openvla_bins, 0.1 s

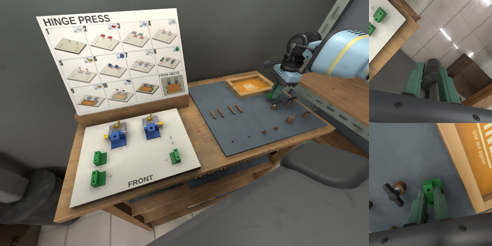R 406 -131 627, 0 67 74, -3 -74 67, 13. L -398 97 158, 0 67 74, -63 57 -52, 25. Base. Head -26 48. Camera 426, 0 -67 -74

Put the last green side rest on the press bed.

114 130 119 128 118 117 0 128 128 128 128 128 128 58 128 128 128 128 128
